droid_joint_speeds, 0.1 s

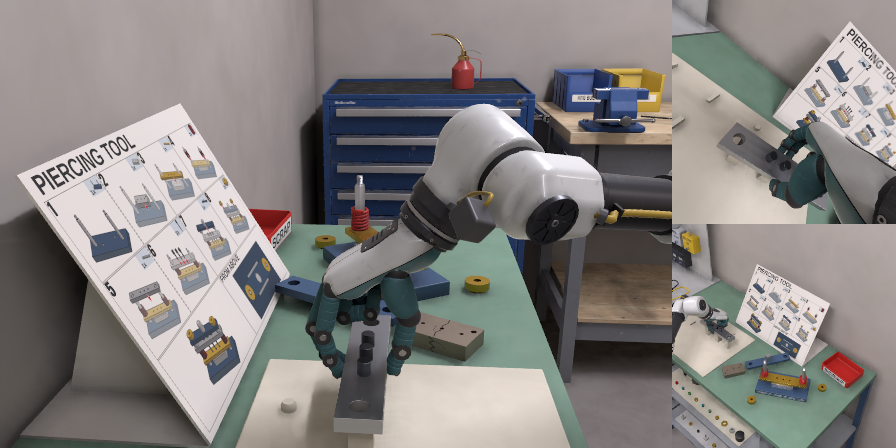R joints 75 -1 31 -20 -69 34, 754 -273 939, 0 0 -100, 85 -52 0, 34, tips 15 22 124, 23 71 125, 6 71 125, -10 40 63, -21 39 57. Torso joints 284. Base. Camera 1011 234 1263, -39 -87 -31, -91 42 -2

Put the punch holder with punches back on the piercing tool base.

[0.03, -0.01, -0.01, -0.01, -0.02, 0.00, 0.80, 0.000, 0.000, 0.000, 0.000, 0.000, 0.000, 0.000, 0.000, 0.000, 0.000, 0.000, 0.000, 0.000, 0.000, 0.000, 0.000, 0.000, 0.000, 0.00]
